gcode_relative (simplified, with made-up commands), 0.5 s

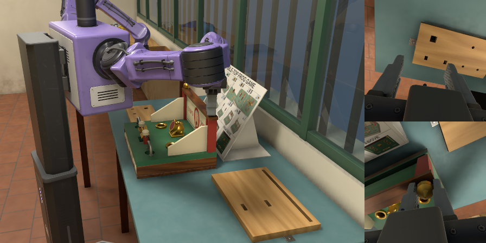R 364 -260 219, 0 0 -100, -49 -87 0, 27. L 401 370 171, 0 0 -100, -20 -98 0, 69. Base. Camera -299 -1202 653, 47 80 -38, 86 -50 0

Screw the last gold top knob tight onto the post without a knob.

T1 G91 G1 X1.7 Y3.2 Z-0.2 A0.2 B0.1 C-49.5 S24.4
